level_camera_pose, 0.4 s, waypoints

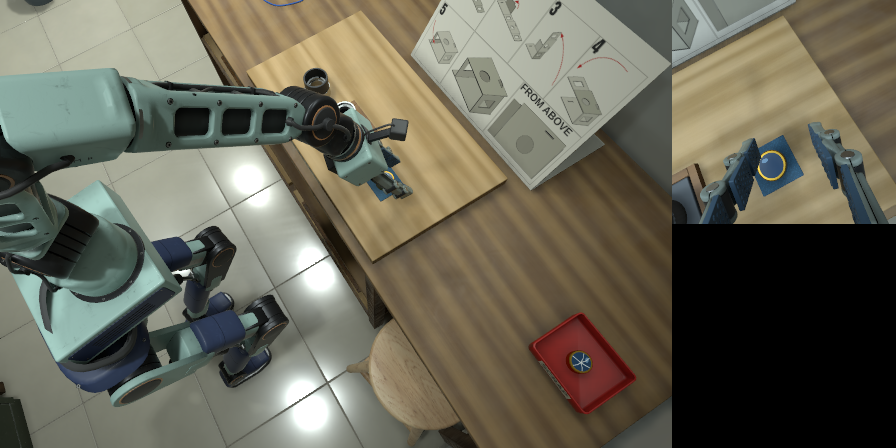R 50 708 367, 46 88 13, 28 0 -96, 56. Base. Camera 811, -8 93 36, 100 8 0
R513677342546588513528500404056 B500500500

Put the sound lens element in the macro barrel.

R507680348544588515533500405056
